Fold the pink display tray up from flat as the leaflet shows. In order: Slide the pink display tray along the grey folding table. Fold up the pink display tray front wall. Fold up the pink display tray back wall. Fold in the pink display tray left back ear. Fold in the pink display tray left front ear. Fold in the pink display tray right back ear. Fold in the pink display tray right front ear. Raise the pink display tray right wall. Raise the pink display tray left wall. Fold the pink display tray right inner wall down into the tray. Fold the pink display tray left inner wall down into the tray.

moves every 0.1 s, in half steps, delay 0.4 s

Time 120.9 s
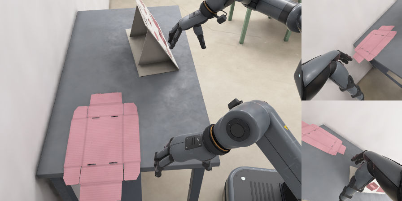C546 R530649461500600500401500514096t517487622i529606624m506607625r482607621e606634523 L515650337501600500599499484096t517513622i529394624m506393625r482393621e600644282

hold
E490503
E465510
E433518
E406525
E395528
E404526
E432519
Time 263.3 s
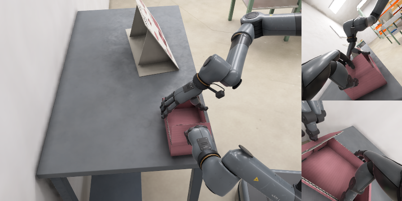C546 R526695418504600500401504489096t517466609i532629610m506627618r480628611e601651497 L531686382484582554515557419018t517478624i525432625m506456575r487460567e618688311

hold
hold
hold
L498504502498498500500
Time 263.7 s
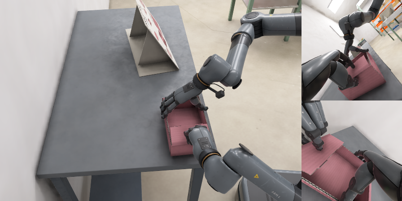C546 R526695418504600500401504489096t517466609i532629610m506627618r480628611e601651497 L531690384479582553515556419019t517478624i526429626m506456575r487460567e621690313

L497508505490498500500
L495510507484498499500
L496510509484498501500i500501500
L496512511480498502500
L496512511474496501500
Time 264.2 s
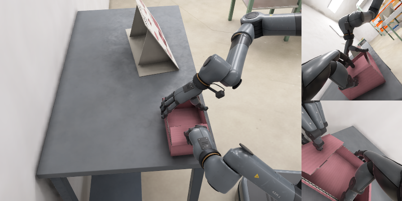C546 R526695418504600500401504489096t517466609i532629610m506627618r480628611e601651497 L531690384479582552516556419020t517478624i526428625m506456575r487460567e621690313

R502516502 L498510511470496502500t500499500
L498510511468496502500i500501500
L498510509472496501500i500501499
L497506507484498501500i500501499
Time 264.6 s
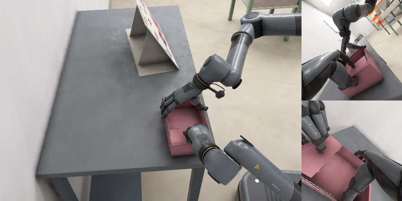C546 R526695418504600500401504489096t517466609i532629610m506627618r480628611e601651497 L530692385478588541517545412020t517479624i526428625m506456575r487460567e619688312

Lt501497499i500501499
Li500501500
Lt501493499i500505500m500500498r500500499
L498506500496500501500t501492499i500506499m500500497r500500497
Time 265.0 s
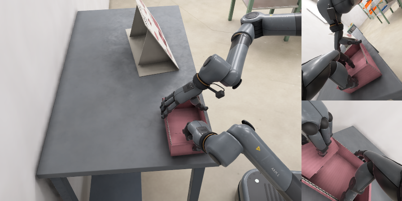C546 R526695418504600500401504489096t517466609i532629610m506627618r480628611e601651497 L530694386475595520519525405021t516480624i526429625m506456575r487460567e614685310

L501508494482500501500
L500510492472500501500m500500498
L500512498467498500500
L500510502465498501500
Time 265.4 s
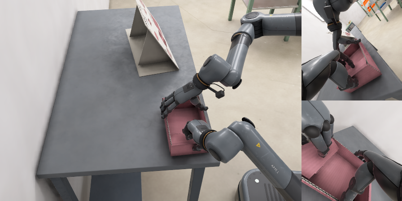C546 R526695418504600500401504489096t517466609i532629610m506627618r480628611e601651497 L530694386475595518519523404020t517480623i526429625m506456574r487460566e613685310

L499510504467500500500
L499508504471500499500t500499500
L498506502484500499500t500498500i500503500
Lt500497500
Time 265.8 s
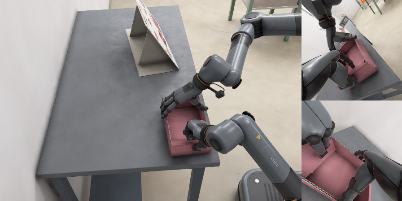C546 R526695418504600500401504489096t517466609i532629610m506627618r480628611e601651497 L530696385474597500519505402014t517473623i526430624m506456571r487460564e609682310

hold
Lt500496499i500503500
Lt501492501i500506501
Lt503484498i499510497
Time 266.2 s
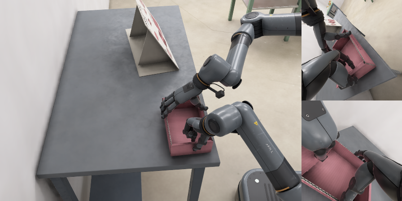C546 R526695418504600500401504489096t517466609i532629610m506627618r480628611e601651497 L530697385474595481520486403012t517473623i525433623m506456571r487460564e603678311

hold
L498504500500502500500
Lt502487497i499506498
hold
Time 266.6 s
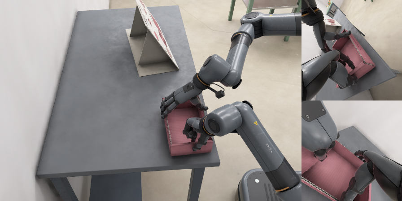C546 R526695418504600500401504489096t517466609i532629610m506627618r480628611e601651497 L530697385474595481520486403010t517471623i525434624m506456571r487460564e603678311

hold
hold
hold
hold
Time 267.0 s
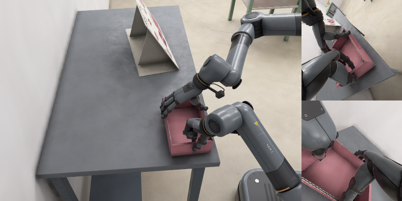C546 R526695418504600500401504489096t517466609i532629610m506627618r480628611e601651497 L531697384473594481519485403005t517468624i525436623m506456571r487460564e603678311

L500506498498500500500t500493498i500500501m500500503r500500503
L500506492498500502500t501481494i499511497m500500501r500500501
L498506492508500500500t503472489i498523491m500500498r500499498
L497506493520500496500t504471487i498528488r500500497
L496506491525500493500m500500497r500500497
L496504491529500492500i498528487m500500497r500500497
L497504494527502493500m500500497
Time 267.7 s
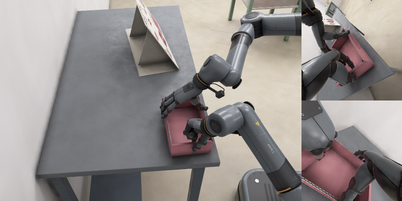C546 R526695418504600500401504489096t517466609i532629610m506627618r480628611e601651497 L531697384472594481519486403003t517465623i525435624m506456573r487460565e604678311

L497504496526502495500t505475489i498529487m500500497r500500497
L496502499524502495500
L496500499521502494500m500500497r500499498e514514508
L496500501515502493500
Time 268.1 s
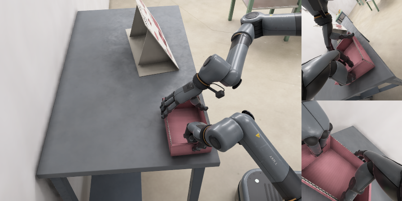C546 R526695418504600500401504489096t517466609i532629610m506627618r480628611e601651497 L531697383477597499520504402000t516462622i525435624m506456568r487459561e609680309

L498502500
L498502502504502497500t506477490i498529486m500499499r500499499
hold
hold
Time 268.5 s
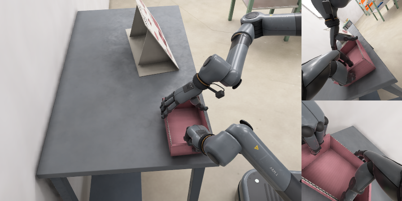C546 R526695418504600500401504489096t517466609i532629610m506627618r480628611e601651497 L531697382481597514520518404000t516461622i525435624m506456565r487459558e613683309

L498502498511502502500
L499500494521502504500
L499500494527500505500
L499500494527500505500
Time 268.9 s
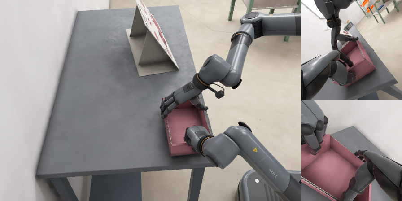C546 R526695418504600500401504489096t517466609i532629610m506627618r480628611e601651497 L531697382482597516520519404000t516461622i525435624m506455563r486458557e613684309

L499500494523502504500
L499498496517502503500
L498498498509500502500t506479491i498530485
hold
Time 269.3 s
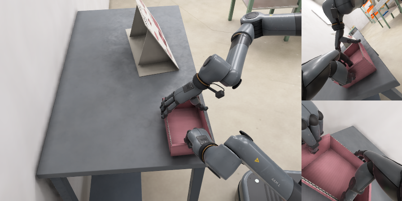C546 R526695418504600500401504489096t517466609i532629610m506627618r480628612e601651497 L531697382479593530519534408000t516460622i525435624m506455563r486458557e618686309

hold
hold
Lt505485495i498525489r500499499
Lt505491497i499519492
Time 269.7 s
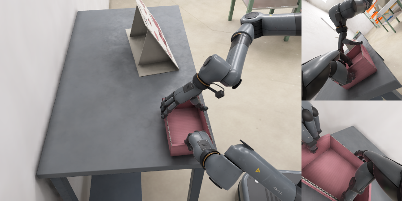C546 R526695418504600500401504489096t517466609i532629610m506627618r480628612e601651497 L531697382477589539518543411000t516460622i525435624m506455563r486458557e622689310

L500498498t504495499i499515494
Lt503495499i499511496
L500502500490500500500t502496499i499510497
L501506504476498501500
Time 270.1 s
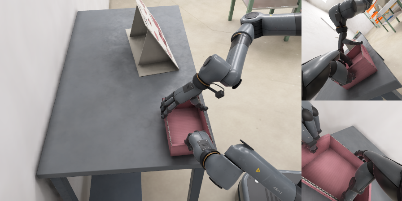C546 R526695418504600500401504489096t517466609i532629610m506627618r480628612e601651497 L531697382477589539518543411000t517460622i525436624m506455563r486457556e622689310

L499510506468498502500
L499514506464498503500
L499518506462496501500
L499520506462496501500
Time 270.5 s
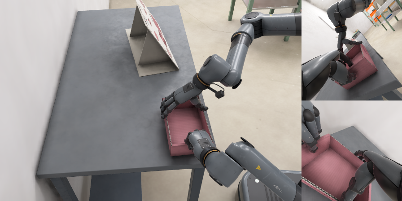C546 R526695418504600500401504489096t517466609i532629610m506627618r480628612e601651497 L531697382477591534518538409000t517461623i525436624m506455563r486457556e621688309

L499520504460498502500
L498522502461500499500i499508498
L498522500473500499500i499507498
L499522496487500498500
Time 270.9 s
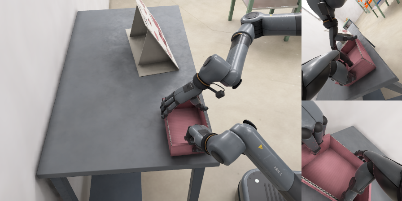C546 R526695418504600500401504489096t517466610i532629610m506627618r480628612e601651497 L531697382473596508519514403000t517463623i525437624m506455563r486457556e615684308

hold
hold
L499520494t502489497i499509497r500501501
Lt504480493i499518493m500500501r500501502
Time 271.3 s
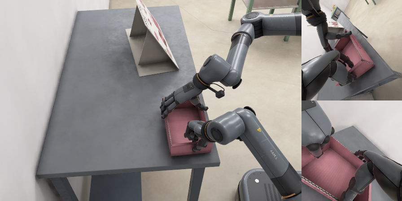C546 R526695418504600500401504489096t518466610i532629610m506627618r480628611e601651497 L531697383471595487520493402002t517465623i525438623m506455563r486457556e607680309

L498518492506500499500t505472488i498525489r500501501
L500518490516500501500i498525489
L500518490523502502500r500500499
L500518492523502504500m500500499
L498516492525500501500
L498516492526502499500i498527487e537522501
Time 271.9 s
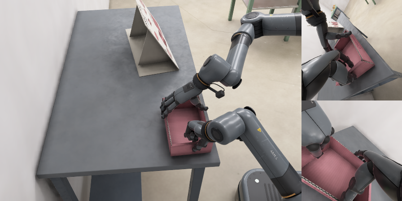C546 R526695418504600500401504489096t518466610i532629610m506627618r480628612e601651497 L531697383471595489520495402001t517464623i525438623m506455564r487458557e608680309

L498514492524502499500t506476490
L499514494522502500500
hold
Lt506479491
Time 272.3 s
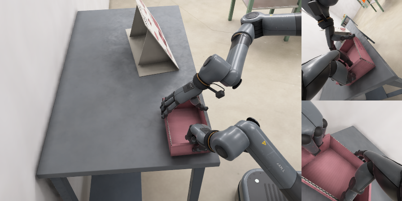C546 R526695418504600500401504489096t518466610i532629610m506627618r480628612e601651497 L531697382468595507519514403000t516461622i525437623m506455564r486458557e616684307

hold
hold
L498510500502502498500
L498508498507502497500i498529486
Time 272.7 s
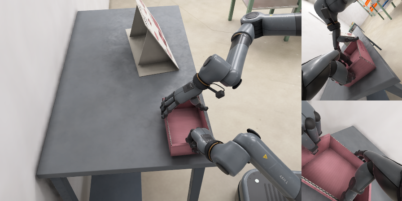C546 R526695418504600500401504489096t517466610i532629610m506627618r480628612e601651497 L531698382468592522519529406000t516460622i525436624m506455563r486458557e621687307

L498504498512502498500
L498500498516502497500
L498498498520502498500
L500494498520502500500t506479491
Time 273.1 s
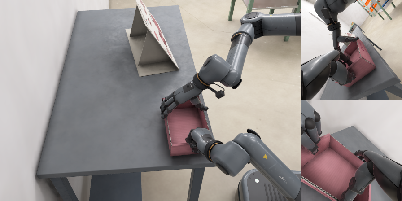C546 R526695418504600500401504489096t517466610i532629610m506627618r480628612e601651497 L531698382468592522518529406000t516460622i525436624m506455563r486458557e621687307

L500494498518504500500t505485495i498520491r500499499
L498494498516502501500t504492498i499513494m500499499
L500496498512502500500t504494498i499511495
L500498500506502501500
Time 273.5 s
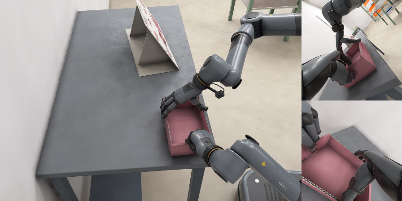C546 R526695418504600500401504489096t517466609i532629610m506627618r480628612e601651497 L531698382470590533518539410000t517459622i525440623m506455563r486458557e623688308

Lt503493498m500501500
L500498500502500500500
hold
hold
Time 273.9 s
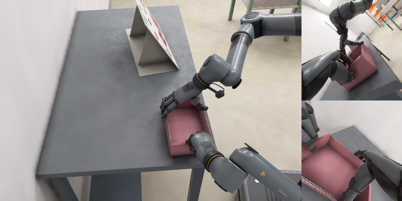C546 R526695418504600500401504489096t517466609i532629610m506627618r480628612e601651497 L531697382470585543517549414000t517460623i525439624m506454563r486457556e626690309

hold
hold
L500496500
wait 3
L498500502489502494500t502493498i499507497m500500501r500500501
L497502505475504487500t502495498i500505498
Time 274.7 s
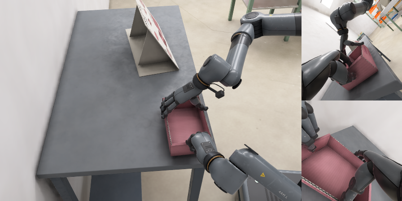C546 R526695418504600500401504489096t517466609i532629610m506627618r480628612e601651497 L531697382470585544517550415000t517462623i525440623m506455563r486457556e626690309

L495504507470504483500t501496499i499504499
L495508507472504483500i500503499
L497512507474502483500t501497500i500502500r500501500
L497520505475502485500i500503499
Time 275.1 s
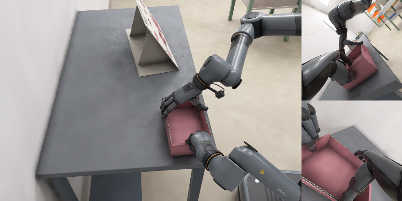C546 R526695418504600500401504489096t517466609i532629610m506627618r480628612e601651497 L531697382473588538517544412000t517462623i525440623m506455563r486457556e624689308

L497528505483502487500t502496499i500504499
L496530503492502491500t502494498
L498536500495500495500t501493498i499504499
L498542500495500495500t501491497i500503499
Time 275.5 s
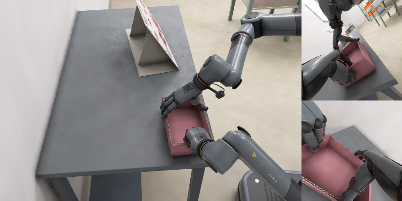C546 R526695418504600500401504489096t517466609i532629610m506627618r480628612e601651497 L531698382485597519519522404000t517462623i525440623m506455563r486457557e614683307

L498546500495500495500t501490497
L498548498495500493500
L498550498t501491497
L498552498497500493500
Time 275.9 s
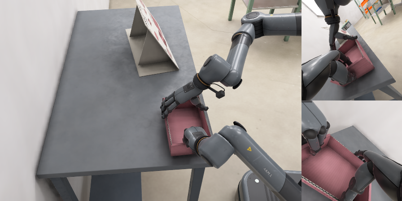C546 R526695418504600500401504489096t517466610i532629610m506627618r480628612e600651496 L531700383488598514519516403000t517462623i525441623m506455562r486458557e610681308

L498552498497500493500
hold
hold
R498512500t500502501i500498502m500500501r500499500 L498542498498500492500
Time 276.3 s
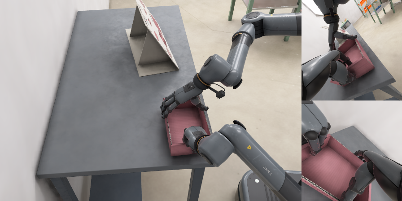C546 R526695418504600500401504489096t517466610i532629610m506627618r480628611e600651496 L531700383487598512519514403000t517463623i525441623m506454561r486458557e609680308

R498506500t500499500i500500501m500500501r500500501 L499532496501500494500
R500496500t500499498i500500499m500500499r500501500 L499522496503500493500
R502482500t500499498i500501498m500501498r500501499 L498514498503500495500
R500460500t500498497i500503496r500501498 L498510498
R500448498t500497498m500503498r500503497 L498506498
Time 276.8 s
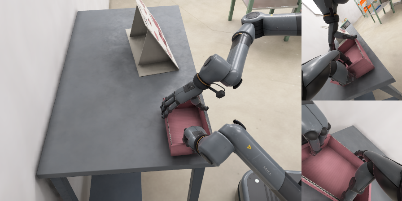C546 R526695418504600500401504489096t517466610i532630609m506629618r480629611e600651496 L531700383488599512519514403000t517463623i525441623m506454561r486458557e609680308

R498464498t500497498i501505493m500506492r500502496
Ri500502495m500502492r499505493 L498506500i500504499
Rt500499499i500501497m500502493r500499497 L500506500i500505499
Ri500498500m500499497r500500497
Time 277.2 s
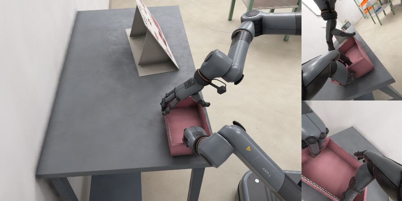C546 R527689418504600500401504489096t517464607i532630609m506630616r480630610e600649497 L531699382489598513519515403000t517462623i525440623m506455563r486458557e610681308

Ri500497501r500498499 Lt501491497
hold
R504492509500498502500i500499501m500499500r500499500 L500502500t501495499i500503499
R512478528500492502500 L500496500t501500500i500501500
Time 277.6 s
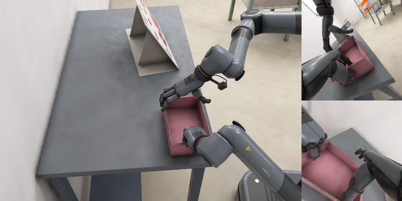C546 R527686418504600500401504489096t517463607i532633604m506633608r479632604e600647497 L530699382489599513519515403000t517462623i525440624m506455563r486458557e609680308

R518466541500488502500 L500484502t500501500i500499500
R521462545498488502500 L500470502t500502500i500498500
R521460543498488502500 L504448499t500502500i500498500
R521462543500486500500e534468540 L505418495500496498500t500503500i500497500
R521464543500486500500 L515406483499488496500t500512500i501491500m500501504r500501504
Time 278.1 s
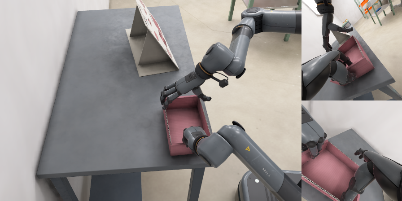C546 R528684421503600501401503486096t517464607i532630606m506631607r479631603e602646500 L530699382490599513519515403000t517462623i525440624m506455563r486458557e609680308

R519462543500488502500 L532412463498474492500t500518500i501485501m500501507r500502506e506486476
R521462543500488502500 L547422450496464491500t500517500i501486501m500501507r500502506
R520460541500488502500 L552428443496460489500i501493500m500500506r500501505
R514470532500490500500 L540446454496468491500i500499500m500500504r500500504
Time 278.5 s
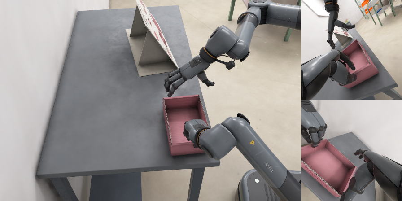C546 R532675430502600500403502477096t517464607i532630606m506631607r479631603e609641509 L531687382490599513520515403002t517465623i525437624m506455564r486458557e606677307

R507486515 L518478478497486494500m500500503
L501498496r500500502
L498502500500500498500
hold
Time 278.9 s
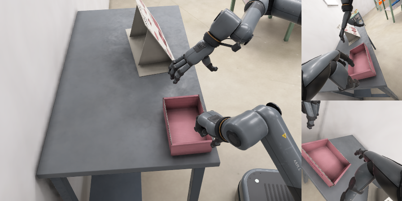C546 R536667440500600500406500467096t517464607i532630606m506631607r479631603e618635517 L540669372493599509544511411027t517483623i526422625m506457572r487460564e609673300

hold
hold
hold
R498502500 L498502500
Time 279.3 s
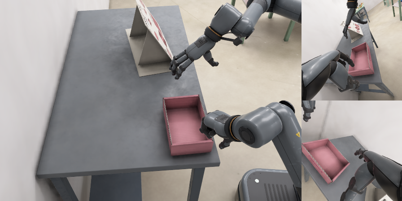C546 R537665442500600500406500465096t517464607i532630606m506631607r479631603e620634518 L542666369495600507550509414029t517485623i526423625m506457574r487460567e610672298

hold
hold
hold
hold
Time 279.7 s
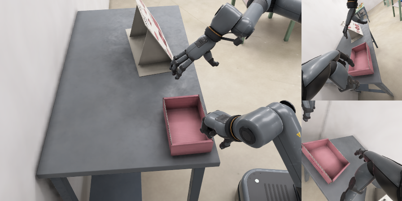C546 R537665442500600500406500465096t517464607i532630606m506631607r479631603e620634518 L542666369495600507550509414029t517485623i526423625m506457574r487460567e610672298

hold
hold
hold
hold
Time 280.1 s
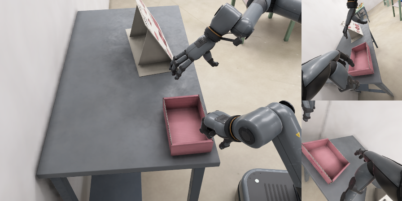C546 R537665442500600500406500465096t517464607i532630606m506631607r479631603e620634518 L542666369495600507550509414029t517485623i526423625m506457574r487460567e610672298

hold
hold
hold
hold
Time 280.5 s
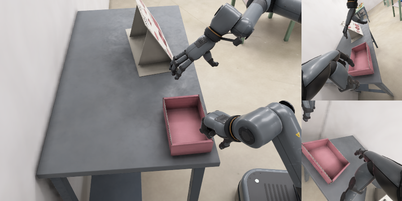C546 R537665442500600500406500465096t517464607i532630606m506631607r479631603e620634518 L542666369495600507550509414029t517485623i526423625m506457574r487460567e610672298

done
